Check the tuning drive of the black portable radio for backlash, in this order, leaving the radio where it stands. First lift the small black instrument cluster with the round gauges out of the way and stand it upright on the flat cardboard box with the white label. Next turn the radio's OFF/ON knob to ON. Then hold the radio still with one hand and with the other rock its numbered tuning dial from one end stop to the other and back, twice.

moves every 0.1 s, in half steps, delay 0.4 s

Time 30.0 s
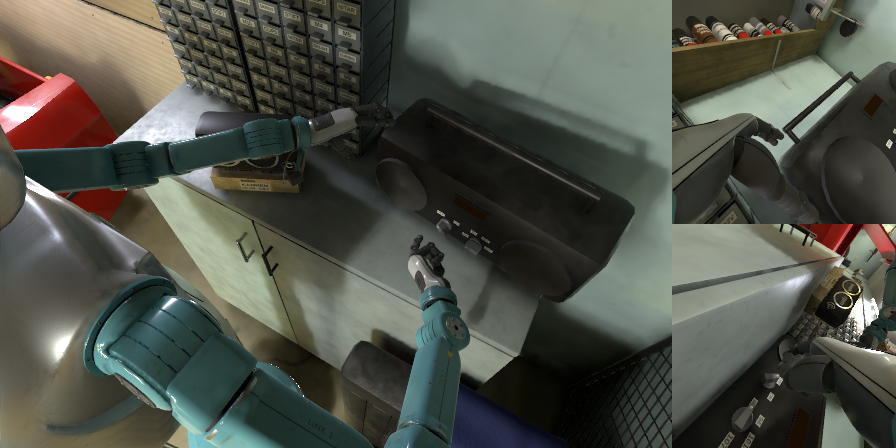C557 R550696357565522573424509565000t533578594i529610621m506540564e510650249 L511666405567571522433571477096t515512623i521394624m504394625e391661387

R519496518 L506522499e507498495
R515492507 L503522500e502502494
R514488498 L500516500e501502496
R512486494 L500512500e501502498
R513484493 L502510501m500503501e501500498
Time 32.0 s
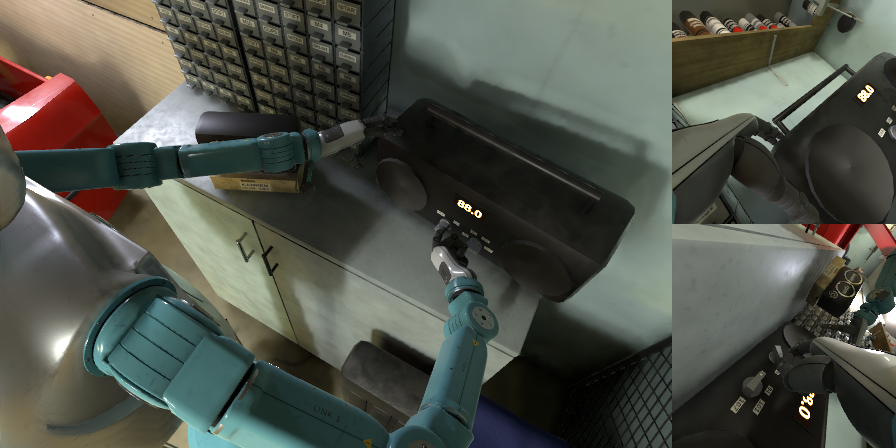C557 R562694355565523572425509565000t533578595i528606623m506540564e514646252 L515674406568569524434572478096t515512623i521394624m504392625e394659385

R523506516
R511502512 Li500508502
Li500509502
Li500511503
hold
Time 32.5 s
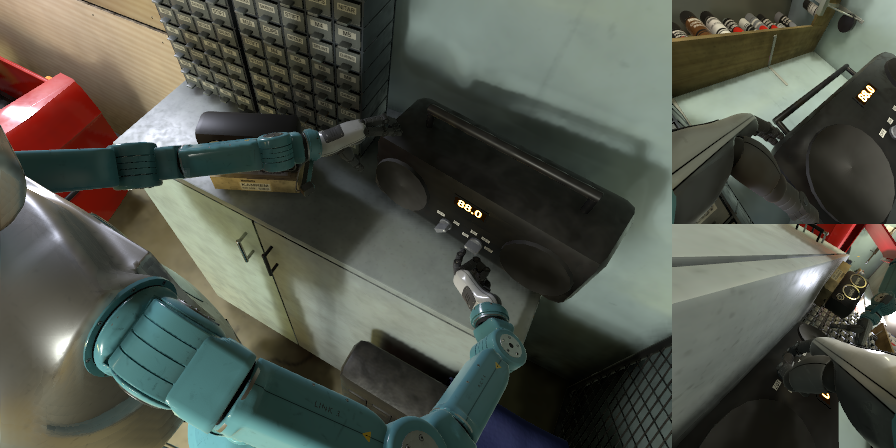C557 R573699350565522573424510565000t533578595i529609621m506540564e514651258 L515674406568569524435572477096t515512623i521394624m504393625e394659385

R504496501 Li500512503
R506490502 Li499514503
R505486504 Li499515503
R502482504
R500480503i499499501 Li500514503
R502478501i497499501
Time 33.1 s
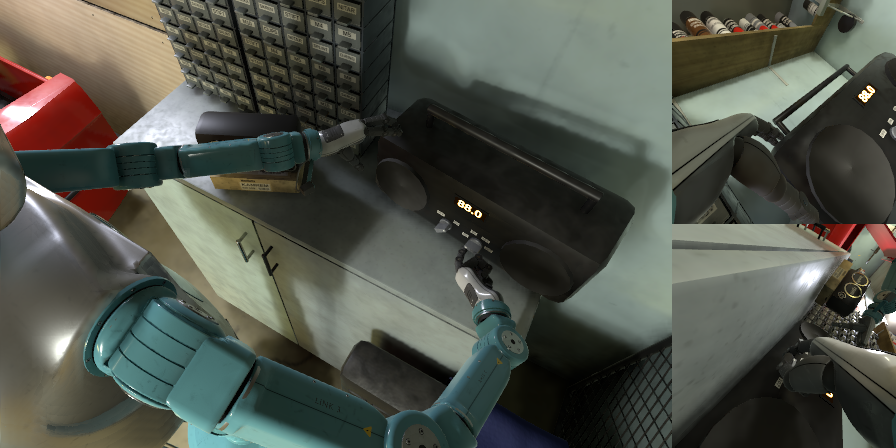C557 R573699351565523572425510565000t533578595i529610621m506540564e514650259 L515674406568569524435572477096t515512623i521396624m504394625e394659385

R503478500i497499501
R508484496i496498501
R511488493i496497501 Lm501505501
R513490490i495496502
R514496488500500500500i496495502
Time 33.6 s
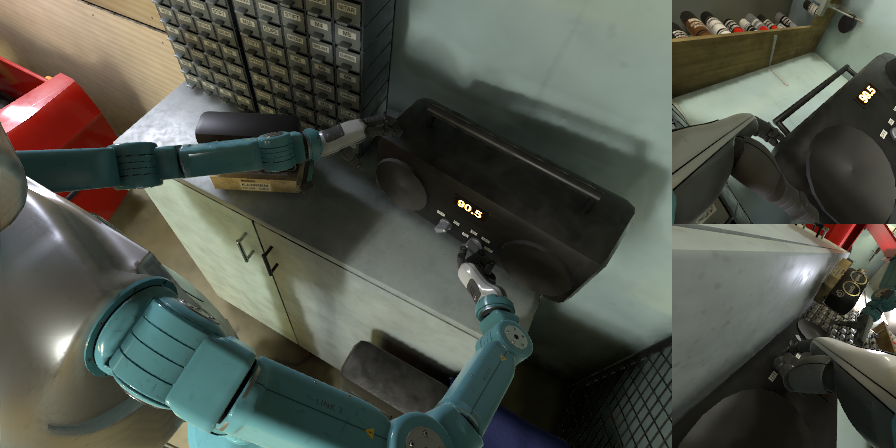C557 R573695351565523572424510565000t533578595i532611621m506540564e515647257 L515673406568569523435572477096t515512623i521397624m504395625e394659385

R514502488
R513506490i500495502 Lm500505501
R513510490
R510514490 Lm500504501
R507518495i501495502
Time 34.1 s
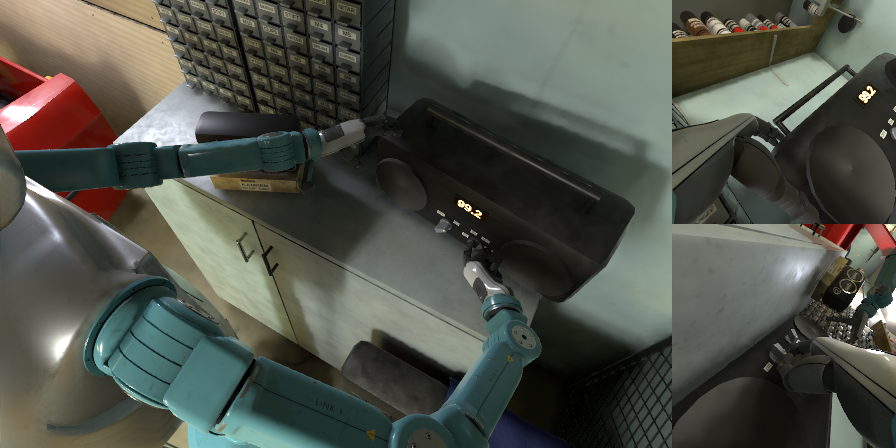C557 R576692349565522573424510565000t533578595i526611621m506540564e516646257 L515673406568569523435572477096t515512623i521396624m504395625e394659385

R503514497i502496501 Lm501504501
R501510498
Ri505498500
Ri506499500
Ri507499500
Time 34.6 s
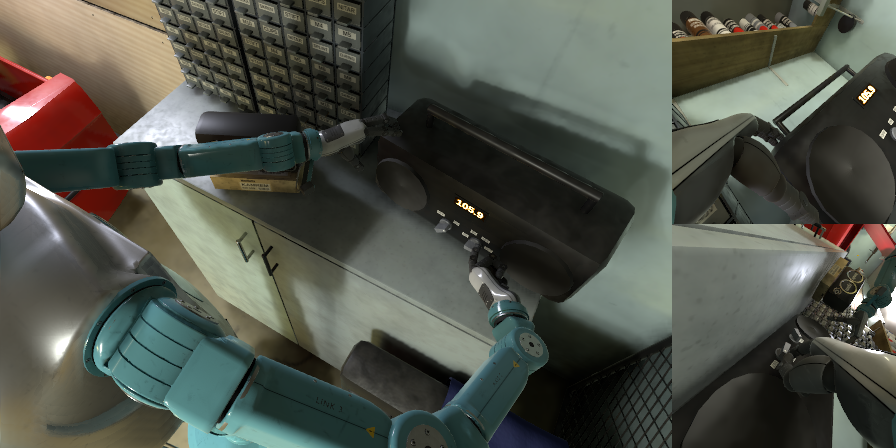C557 R578694348565522573424509565000t533578595i524608622m506540564e516648258 L515673406568569523435572477096t515512623i521396624m504394626e394659385

R497500500i505499501
R492486501i506499501
R484482507i506500500
R475488518i504502499
R478502521i499502499
R493510515i497502499 Lm501503500
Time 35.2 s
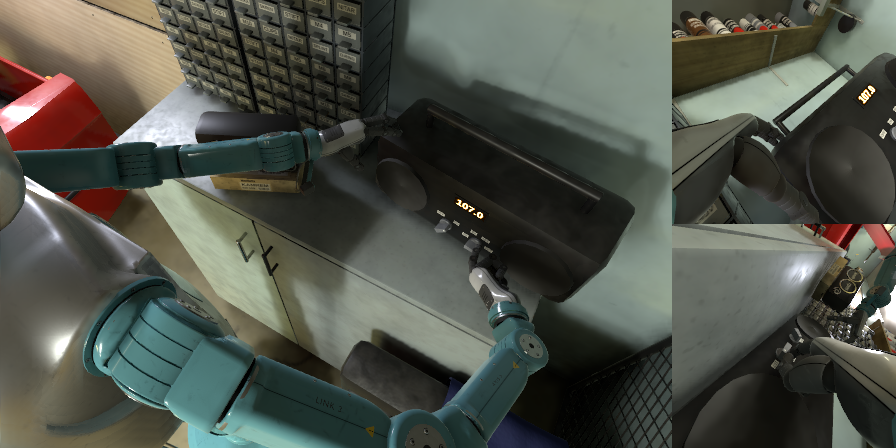C557 R578693348565522573425509565000t533578595i527607622m506540564e516646257 L515673406568569523435572477096t515512623i521396624m504394626e394659385

R502516507
R502518504
R499520502i501501500
R500522500 Li501514503
R504522498i503501500
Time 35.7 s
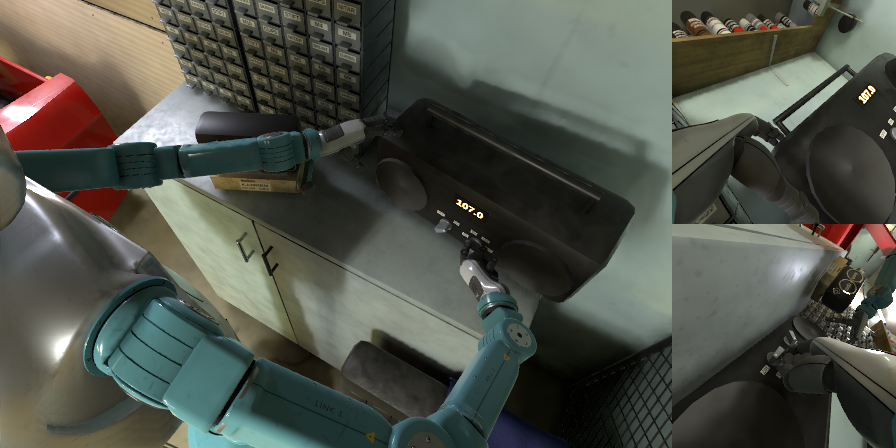C557 R574692351565522572425510565000t533578595i529609621m506540564e516647257 L515673406568569523435572477096t515512623i521396624m504394625e394659385

R507518495
R511514493i504499500 Li500514503m500503501
R513514490
R514512488
R516508487i503495502 Li500515504
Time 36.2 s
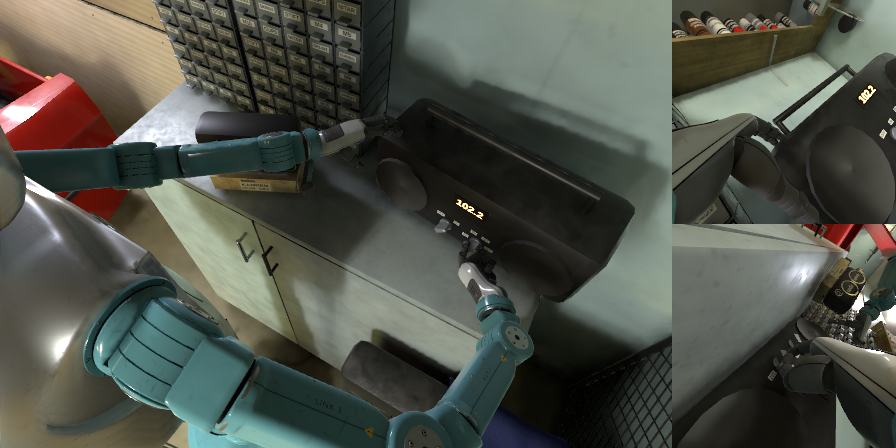C557 R574696351565522573424509565000t533578595i527612621m506540564e515650258 L515673406568569523435572477096t515512623i522396624m505394625e394659385

R516500487i502494502
R514494488i500493503 Li500514503
R516490490
R513488493i498493503
R508488496i498492503
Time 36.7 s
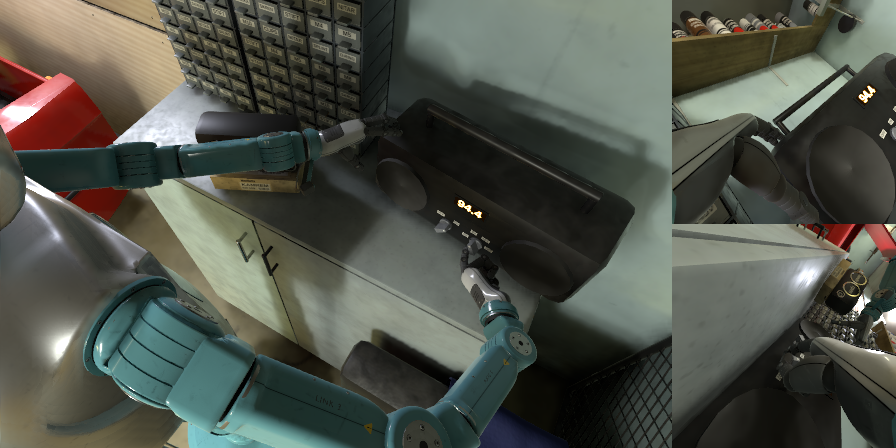C557 R576699349565523573424509564000t533578595i531615619m506540564e515650260 L515673406568569523435572477096t515512623i521396625m504394625e394659385

R504490501
Ri495494502 Lm500502500
Ri494494502
Ri493494502
R502502501i493494502 Li500514503
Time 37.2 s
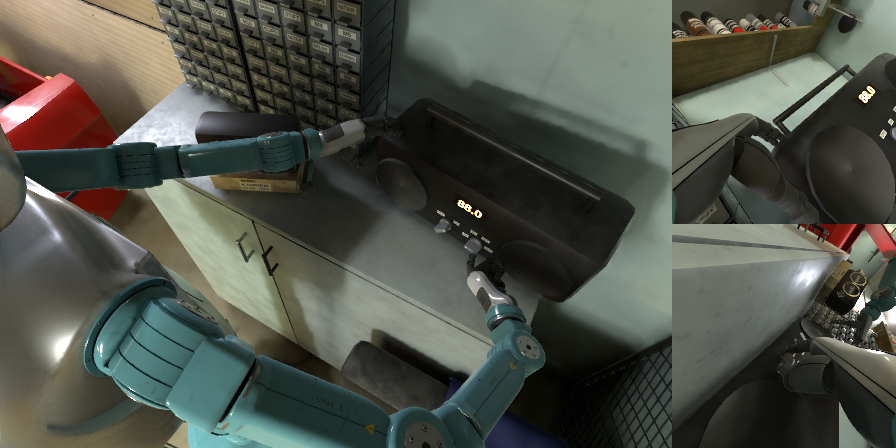C557 R577697347565523573424511564000t533578595i534610621m506540564e515649259 L515673406568569523435572477096t515512623i521396625m504394625e394659385

R497514500i493494502
R488518506i494495502
R476512517i496496502
R477500522i499502500 Li500514503
R493490515i502505499 Lm500502501
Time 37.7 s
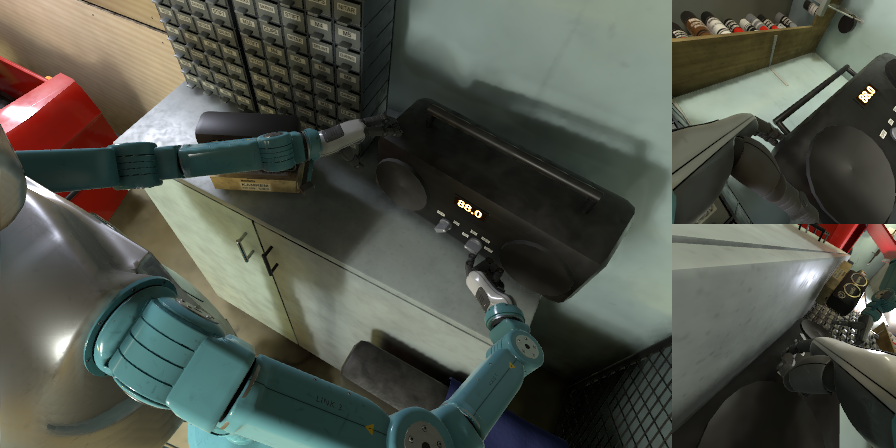C557 R577698348565522573424511564000t533578595i529607622m506540564e515650259 L515673406568569523435572477096t515512623i521396625m504394625e394659385

R502486507i503505498
R502482504i502502499
R499480504i500502499
R500478503i498503499
R503478500i498503499
